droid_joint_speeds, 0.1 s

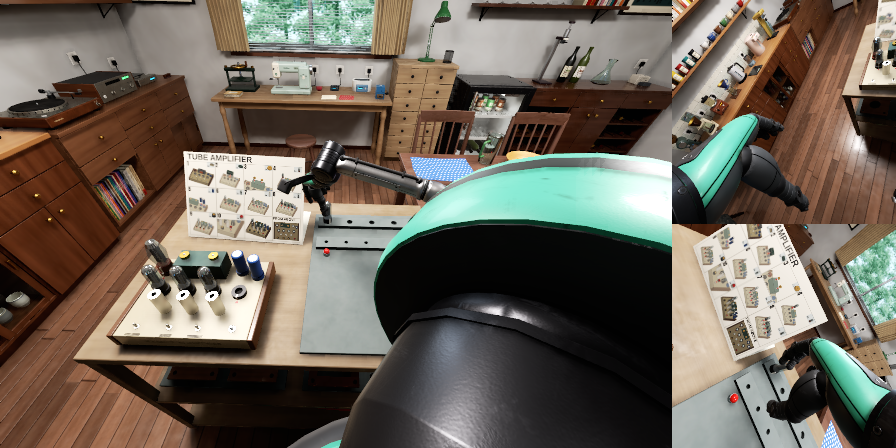R joints 6 67 -7 104 35 -70 38, 470 -485 219, -5 -19 -98, 93 -36 2, 56, tips 15 11 124, 24 83 125, 7 82 125, -10 40 66, -21 39 60. L joints 10 62 46 127 78 -116 17, 311 413 494, 0 0 -100, -100 0 0, 96, tips 15 12 123, 21 -106 124, 4 -106 125, -13 -107 122, -28 -104 102. Torso joints 373. Base. Head -50 40. Camera 64 -65 659, 47 -58 -66, -77 -64 2

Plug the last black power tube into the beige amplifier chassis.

[0.50, -0.17, -0.25, -0.96, 0.34, 0.58, -1.02, 0.41, 0.000, 0.000, 0.000, 0.000, 0.000, 0.000, 0.000, 0.000, 0.000, 0.000, 0.000, 0.000, 0.000, 0.000, 0.000, 0.00, 0.00, 0.00, 0.00, 0.00, 0.00, 0.00, 0.00, 0.000, 0.000, 0.000, 0.000, 0.000, 0.000, 0.000, 0.000, 0.000, 0.000, 0.000, 0.000, 0.000, 0.000, 0.000, 0.000, 0.000, 0.000, 0.00, 0.00, 0.00]
